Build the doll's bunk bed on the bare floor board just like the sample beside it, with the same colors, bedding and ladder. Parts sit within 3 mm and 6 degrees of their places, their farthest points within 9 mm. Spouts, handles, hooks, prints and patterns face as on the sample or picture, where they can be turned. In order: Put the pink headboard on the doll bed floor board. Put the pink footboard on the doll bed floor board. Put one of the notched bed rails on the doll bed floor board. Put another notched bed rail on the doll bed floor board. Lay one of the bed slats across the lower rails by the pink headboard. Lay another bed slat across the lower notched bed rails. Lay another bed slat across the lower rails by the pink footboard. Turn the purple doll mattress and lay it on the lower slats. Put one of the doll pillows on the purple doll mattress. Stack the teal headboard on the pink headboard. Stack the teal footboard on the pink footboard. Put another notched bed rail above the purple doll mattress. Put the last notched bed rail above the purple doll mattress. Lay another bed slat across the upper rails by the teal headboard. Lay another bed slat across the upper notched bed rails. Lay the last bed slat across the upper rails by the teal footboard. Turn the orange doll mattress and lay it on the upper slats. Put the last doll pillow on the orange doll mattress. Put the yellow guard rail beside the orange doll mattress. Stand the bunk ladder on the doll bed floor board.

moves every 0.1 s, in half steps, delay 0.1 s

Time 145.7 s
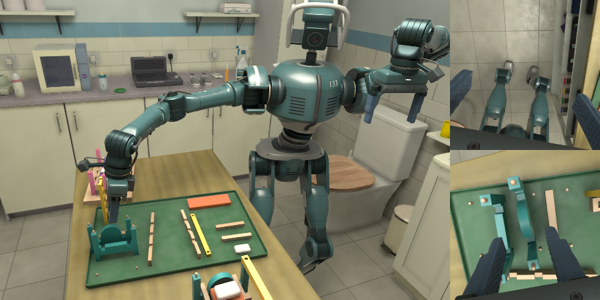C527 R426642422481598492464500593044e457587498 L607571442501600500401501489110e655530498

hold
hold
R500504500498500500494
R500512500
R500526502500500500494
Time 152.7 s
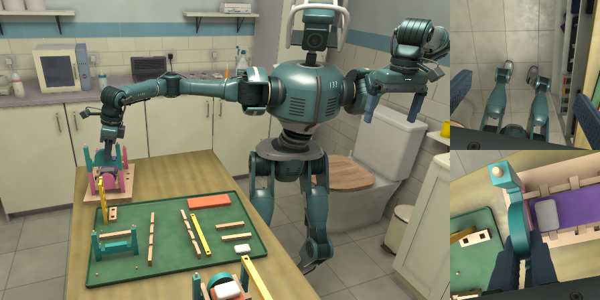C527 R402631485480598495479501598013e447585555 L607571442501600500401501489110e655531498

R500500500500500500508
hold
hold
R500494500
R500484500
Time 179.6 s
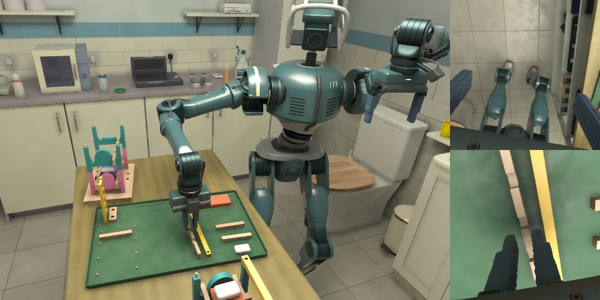C527 R479662435501600499593499536017e454597505 L607571442501600500401501489110e655531498

R500530500
R500524500
R500516500
R500508500
hold
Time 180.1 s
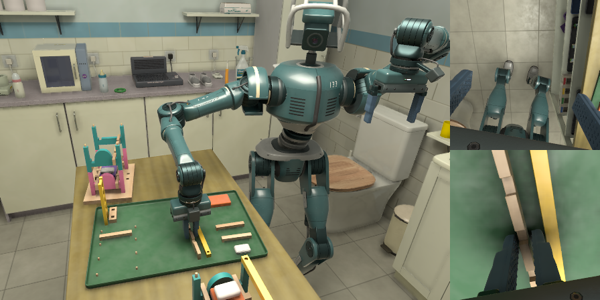C527 R479668435501600499593499536017e455598505 L607571442501600500401501489110e655531498

R500500500
hold
R500500500500500500483
hold
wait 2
R500498500
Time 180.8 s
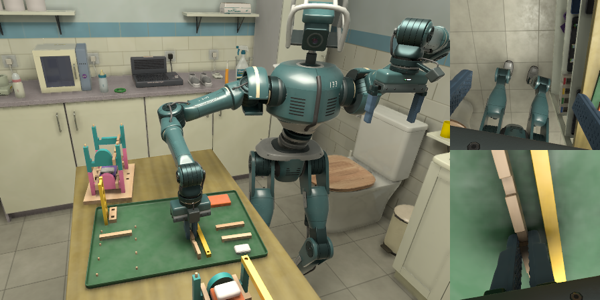C527 R479668435501600499593499536009e455598505 L607571442501600500401501489110e655531498

R500488500
R500474500
R500450500
R498426500
R495408505
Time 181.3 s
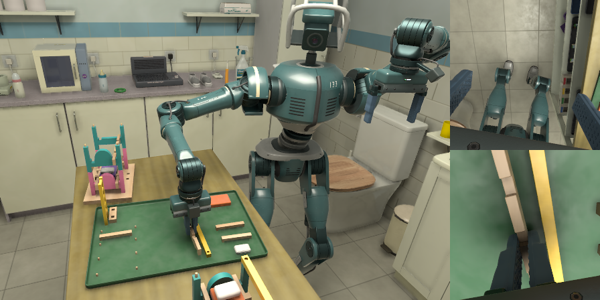C527 R479657435501600499593499536009e454595506 L607571442501600500401501489110e655531498

R489400515
R475402533502502500500
R465414550
R452432563500504500500
R442448574500504500500
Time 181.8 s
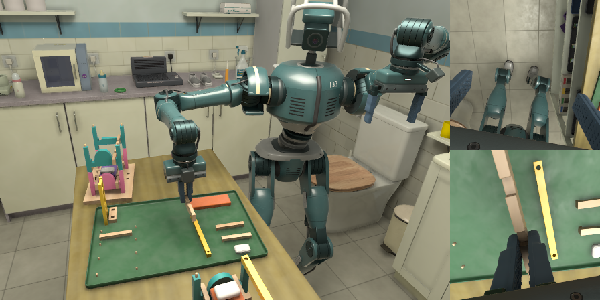C527 R472635443501600499594499535009e449586517 L607571442501600500401501489110e655531498

R438460581500504500500
R435466580502504500500
R431468579502504500500e494470584
R428468576500504500500
R423468573500504500500
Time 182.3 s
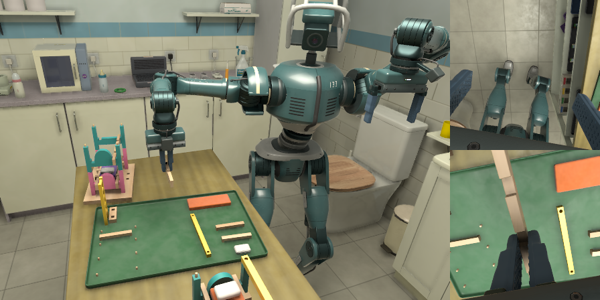C527 R454624465501600499595499531009e446576542 L607571442501600500401501489110e655531498

R420468567502504500500
R418468562502504500500
R416466558500504502500
R413466555500504502500e508492533
R410468551500504500500e505498519
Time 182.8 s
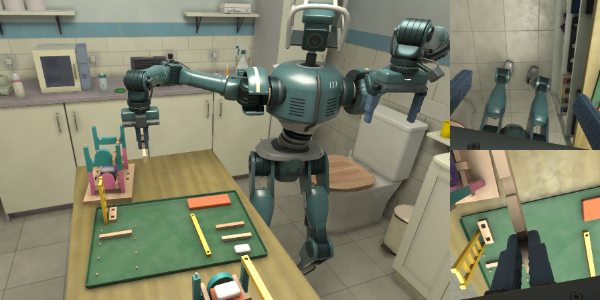C527 R428614484501600499596500527009e448572556 L607571443501600500401501489110e655531498

R406468546500504500500e503488505
R405468542500504502500e503478495
R406472538500504502500e499476480
R403476534500504502500e495480464
R407498531500504502500
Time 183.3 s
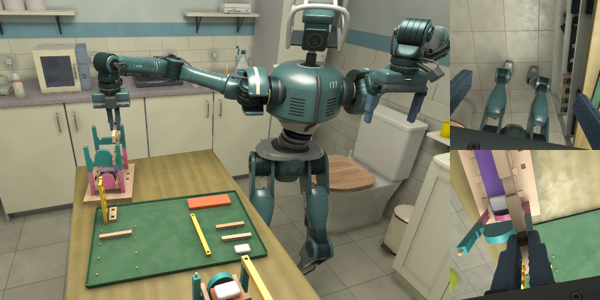C527 R402605496501600499597500523009e448567553 L607571443501600500401501489110e655531498

R416524527500504502500
R436554518
R463574509
R483568504
R494554501
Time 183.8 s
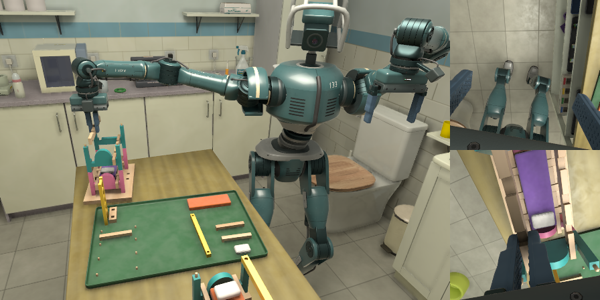C527 R387617500500600499598500521009e447571546 L607571442501600500401501489110e655531498

R500536500
R502522500
hold
hold
hold
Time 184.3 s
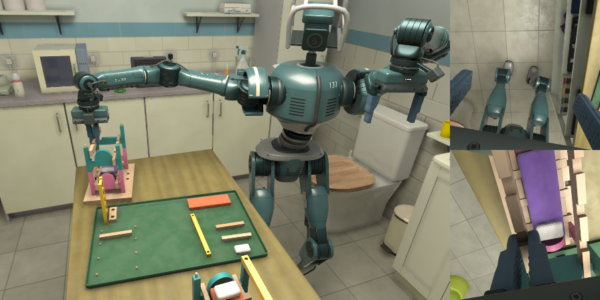C527 R387624500500600499598501521009e447572547 L607571442501600500401501489110e655531498

hold
R500508500
R500516500500502500500
R500518498
R498518500
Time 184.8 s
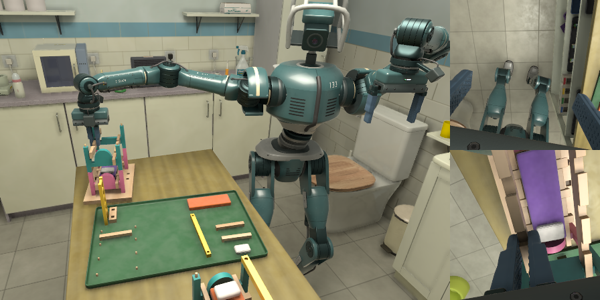C527 R387627500500600499598500520009e447572547 L607571442501600500401501489110e655531498

R500516500
R500514500
R500512500
R500514500
R500516500
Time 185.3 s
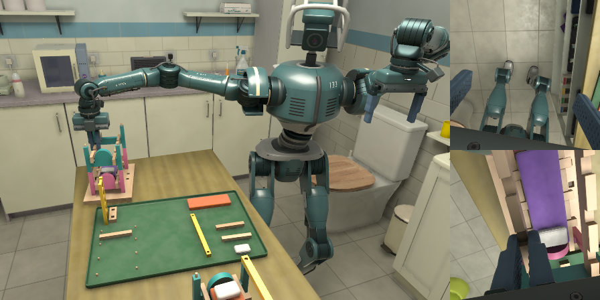C527 R387632500500600499598501520009e447573547 L607571442501600500401501489110e655531498

R500516500
R500512500
R500508500
R500504500
hold
hold
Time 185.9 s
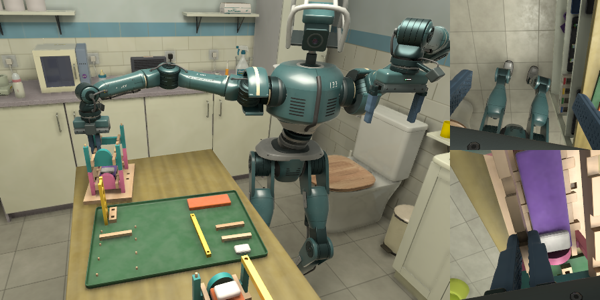C527 R387634501500600499598501520009e446573547 L607571442501600500401501489110e655531498

R500504498500500498510
R500504498500500498508
R500504498500500500500
hold
R500492502
R500482502
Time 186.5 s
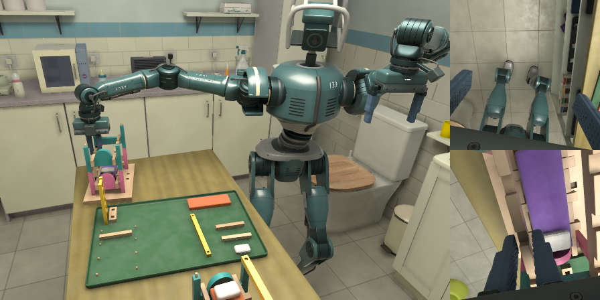C527 R387634500500600499598500520017e446573547 L607571442501600500401501489110e655531498

R500470500
R500456500
R500438500
R500420500e500494492
R509410496500496500500
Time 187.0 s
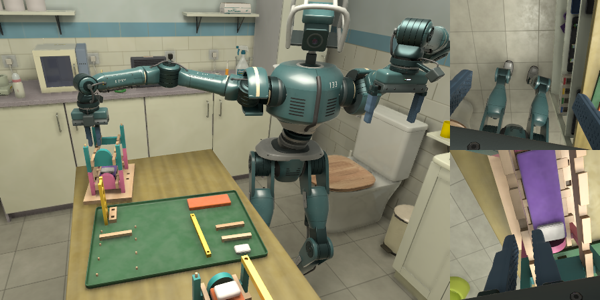C527 R387619500500600499598500521017e447571546 L607571442501600500401501489110e655531498

R524408490500490500500
R546424478500482500503
R574456467500472500500e507474529
R591490461500464500500e510478541
R595518460500464500500
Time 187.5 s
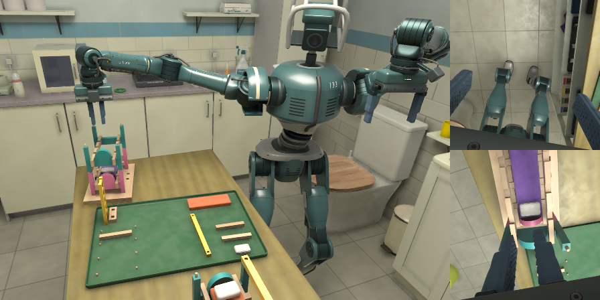C527 R402603494499600499591501541020e449565551 L607571442501600500401501489110e655531498

R595534458500464498504
R593538458500464498500
R595540458500462498500
R595538460500464498500
R595538460500464500504
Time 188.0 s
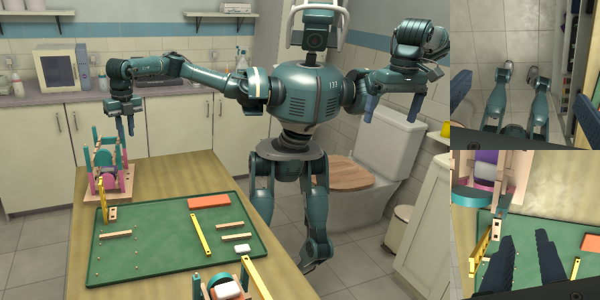C527 R426612484500600499574501567024e449566555 L607571442501600500401501489110e655531498

R593538458500464500500
R593538458501464498500
R591538459500466498500
R591538459500466500505
R593538460500464500500
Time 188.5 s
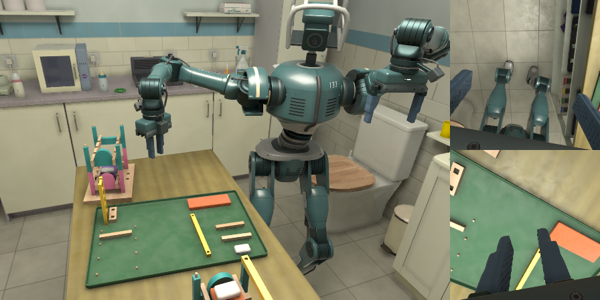C527 R452623473500600500548500588032e447570546 L607571442501600500401501489110e655531498

R593538458500464498500
R593538458500464498500
R591538459500464500504
R591536461500466500500
R591536461500466500500
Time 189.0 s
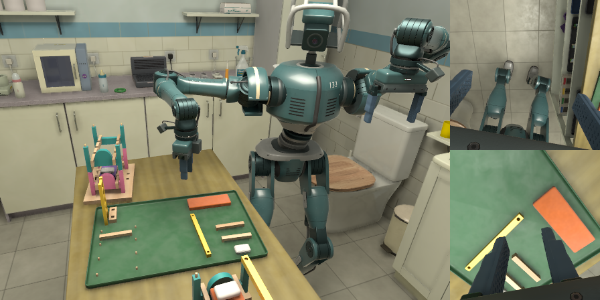C527 R481634460501600500511500599037e446582527 L607571442501600500401501489110e655531498

R591538459500464500500
R589540461500466498504e526550421
R587544462500468498500
R574548467500472500500
R558556475500478500500
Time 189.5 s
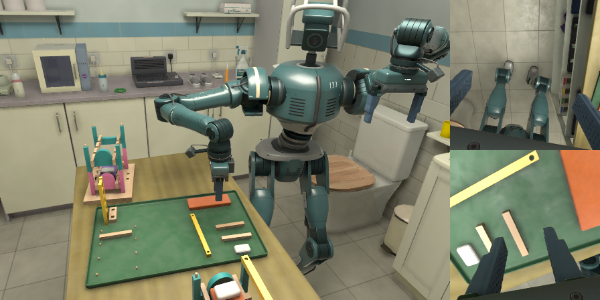C527 R504646450501600501480499598041e454596506 L607571442501600500401501489110e655531498

R537550485498486500500
R517536494498492500500
R506522499
hold
hold
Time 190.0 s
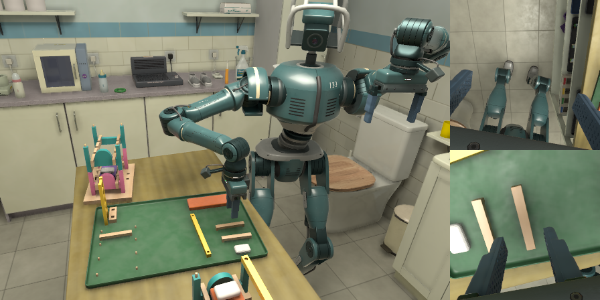C527 R510655448501600500473500596041e457601502 L607571442501600500401501489110e655531498

hold
hold
R500508500500500500496
R500520500500500500483
R498536500501502498500
R498548500501502498491
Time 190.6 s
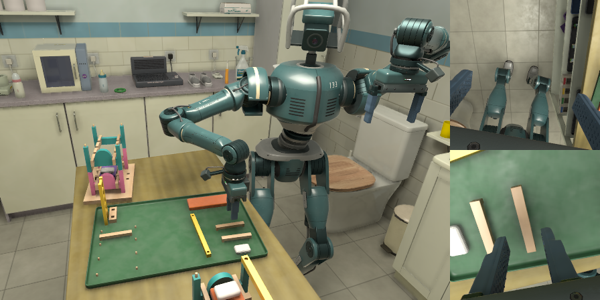C527 R510658448501600500473500596027e457602502 L607571442501600500401501489110e655531498

R500546500500500500500
R502536500
R500524500
R500518500
hold
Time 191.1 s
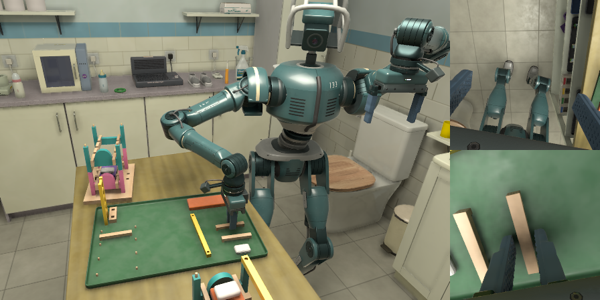C527 R510668448501600501473500596022e458605503 L607571442501600500401501489110e655531498

R500502500
hold
hold
R500500500500500500494
hold
R500500500500500500494
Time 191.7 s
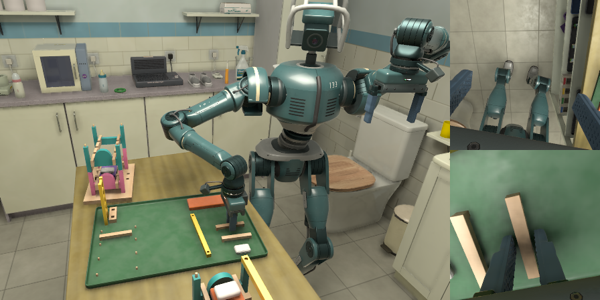C527 R510668448501600500473500596016e458605503 L607571442501600500401501489110e655531498

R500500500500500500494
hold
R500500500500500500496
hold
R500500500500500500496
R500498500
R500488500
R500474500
